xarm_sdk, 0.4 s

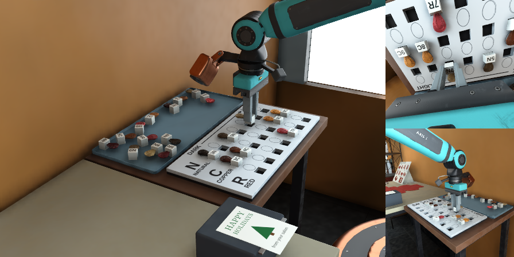R 518 -120 45, 0 0 -100, 34 94 0, 21. Base. Camera 408 996 589, 21 -86 -46, -98 -22 -3
arm.set_servo_cartesian([517.5, -119.5, 45.0, -179.9, -0.1, 160.3])
arm.set_gripper_position(161)
base.move(0.0, 0.0, 0.0)

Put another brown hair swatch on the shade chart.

arm.set_servo_cartesian([517.2, -119.4, 33.1, -179.8, -0.1, 160.2])
arm.set_gripper_position(85)
